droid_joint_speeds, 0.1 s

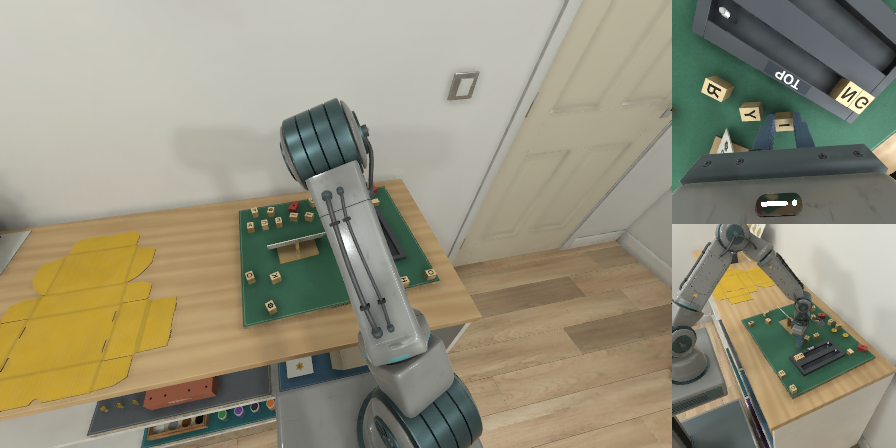R joints -21 42 -29 109 33 38 21, 548 -15 37, 0 0 -100, -76 -64 0, 25. Torso joints 507. Base. Camera 2 134 719, 68 -14 -72, -20 -98 0

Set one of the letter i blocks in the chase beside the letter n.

[-0.04, -0.06, -0.04, 0.00, -0.04, 0.06, 0.04, 0.85, 0.001, 0.000, 0.000, 0.00]
